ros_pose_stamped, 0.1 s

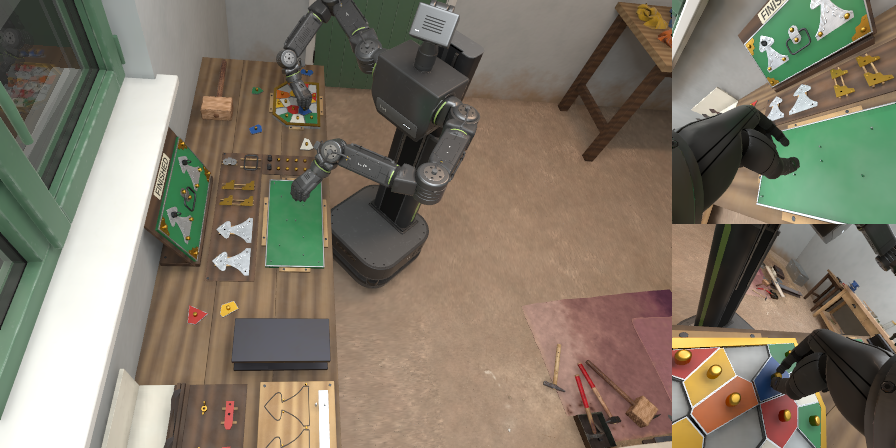R 209 -387 35, -1 3 -100, -3 100 3, 1, tips 13 29 104, 13 48 105, 5 38 54, -9 35 48, -18 35 44. L 577 23 141, 0 0 -100, -98 18 0, 10, tips 13 -24 105, 13 -56 105, 5 -36 62, -8 -34 56, -18 -33 50. Base. Camera 1183 661 1251, -46 -36 -81, -73 67 11
right_pose: {position: {x: 0.2090, y: -0.3871, z: 0.0353}, orientation: {x: 0.013, y: -1.000, z: -0.016, w: 0.004}}
right_gripper: {position: 0.0012}
right_thumb: {thumb_x: 0.0128, thumb_y: 0.0293, thumb_z: 0.1041}
right_index: {index_x: 0.0133, index_y: 0.0485, index_z: 0.1055}
right_middle: {middle_x: 0.0053, middle_y: 0.0377, middle_z: 0.0544}
right_ring: {ring_x: -0.0086, ring_y: 0.0352, ring_z: 0.0480}
right_little: {little_x: -0.0182, little_y: 0.0346, little_z: 0.0435}
left_pose: {position: {x: 0.5768, y: 0.0231, z: 0.1410}, orientation: {x: 0.641, y: -0.767, z: -0.002, w: 0.000}}
left_gripper: {position: 0.0099}
left_thumb: {thumb_x: 0.0130, thumb_y: -0.0235, thumb_z: 0.1046}
left_index: {index_x: 0.0127, index_y: -0.0556, index_z: 0.1054}
left_middle: {middle_x: 0.0052, middle_y: -0.0364, middle_z: 0.0623}
left_ring: {ring_x: -0.0081, ring_y: -0.0335, ring_z: 0.0557}
left_little: {little_x: -0.0183, little_y: -0.0327, little_z: 0.0503}
base: {forward: 0.0000, left: 0.0000, turn_left: 0.000}

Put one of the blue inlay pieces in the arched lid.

right_pose: {position: {x: 0.2090, y: -0.3878, z: 0.0333}, orientation: {x: 0.014, y: -1.000, z: -0.015, w: 0.004}}
right_gripper: {position: 0.0000}
right_thumb: {thumb_x: 0.0136, thumb_y: 0.0357, thumb_z: 0.1022}
right_index: {index_x: 0.0143, index_y: 0.0415, index_z: 0.1032}
right_middle: {middle_x: 0.0052, middle_y: 0.0378, middle_z: 0.0544}
right_ring: {ring_x: -0.0086, ring_y: 0.0354, ring_z: 0.0478}
right_little: {little_x: -0.0179, little_y: 0.0347, little_z: 0.0434}
left_pose: {position: {x: 0.5770, y: 0.0231, z: 0.1409}, orientation: {x: 0.641, y: -0.767, z: -0.002, w: 0.000}}
left_gripper: {position: 0.0100}
left_thumb: {thumb_x: 0.0129, thumb_y: -0.0237, thumb_z: 0.1046}
left_index: {index_x: 0.0125, index_y: -0.0554, index_z: 0.1053}
left_middle: {middle_x: 0.0051, middle_y: -0.0365, middle_z: 0.0625}
left_ring: {ring_x: -0.0081, ring_y: -0.0334, ring_z: 0.0557}
left_little: {little_x: -0.0182, little_y: -0.0327, little_z: 0.0504}
base: {forward: 0.0000, left: 0.0001, turn_left: 0.000}
